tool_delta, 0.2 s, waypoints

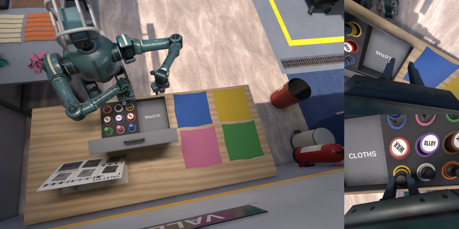R -193 1178 463, 6 98 -20, -95 -1 -30, 26. L 24 1082 519, 0 100 -2, 91 1 40, 36. Base. Camera 1287, 9 94 32, 99 -10 0

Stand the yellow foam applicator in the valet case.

R500500503500500500499 B500500500
